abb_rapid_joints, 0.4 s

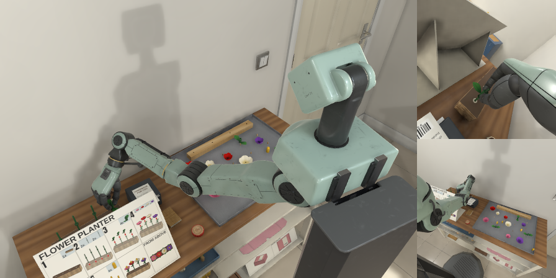R joints -31 51 45 44 -96 -84, 567 466 128, -8 8 -99, -51 85 11, 0, tips 20 42 148, 21 70 150, 8 53 84, -13 49 75. Torso joints 675. Base. Camera -337 438 1215, 68 -30 -67, -41 -91 -1
MoveAbsJ [-31.1,51.1,44.9,43.5,-95.6,-84.4], vmax, fine, tool0;
g_MoveTo 0.4;
Set_thumb [20.1,41.7,148.5];
Set_index [21.4,69.8,150.1];
Set_middle [8.0,52.5,84.4];
Set_ring [-13.2,48.9,75.0];
Set_torso [674.5];
Set_base [0.0,0.0,0.0];

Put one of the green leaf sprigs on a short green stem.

MoveAbsJ [-31.1,51.1,43.8,43.4,-94.7,-85.3], vmax, fine, tool0;
g_MoveTo 0.0;
Set_thumb [19.6,44.1,147.9];
Set_index [22.4,65.8,149.1];
Set_middle [8.0,52.5,84.2];
Set_ring [-13.2,49.6,74.5];
